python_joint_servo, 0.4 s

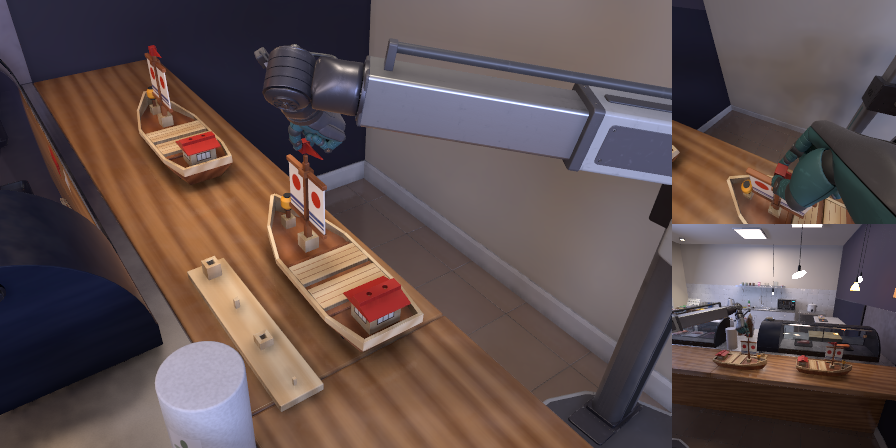R joints 40 98 281 -41 -105 145, 539 -591 285, 11 -50 -86, -99 1 -13, 0, tips 15 38 121, 16 63 122, 7 33 70, -8 28 64, -17 31 56. Torso joints 694. Base. Camera 1035 180 787, -48 -65 -60, -81 59 0
arm.servo_j([0.690, 1.717, 0.281, -0.707, -1.831, 2.523])
arm.gripper.move(0.000)
arm.move_thumb(0.015, 0.038, 0.121)
arm.move_index(0.016, 0.063, 0.122)
arm.move_middle(0.007, 0.033, 0.070)
arm.move_ring(-0.008, 0.028, 0.064)
arm.move_little(-0.017, 0.031, 0.056)
torso.move(0.694)
base.move(0.000, 0.000, 0.000)

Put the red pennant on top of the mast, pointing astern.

arm.servo_j([0.690, 1.711, 0.278, -0.704, -1.818, 2.532])
arm.move_thumb(0.016, 0.049, 0.117)
arm.move_index(0.016, 0.053, 0.120)
arm.move_middle(0.007, 0.032, 0.070)
arm.move_ring(-0.008, 0.028, 0.063)
arm.move_little(-0.016, 0.031, 0.058)
